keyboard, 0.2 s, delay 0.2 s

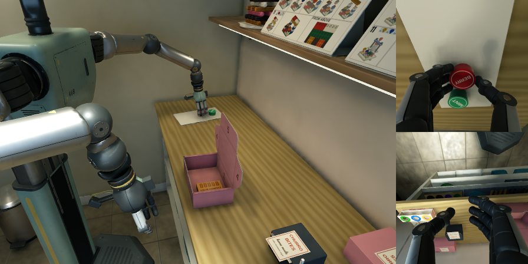R -130 524 446, 24 97 7, -27 0 96, 26, tips 0 -23 145, 23 21 147, 0 21 147, -23 21 146. L 23 697 1460, 13 99 2, -21 0 98, 43, tips 0 32 145, 23 -24 146, 0 -29 147, -23 -25 146. Base. Camera 730, 0 50 86, 100 0 0

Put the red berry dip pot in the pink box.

L> a1 r1 x16 index 0 2 -1
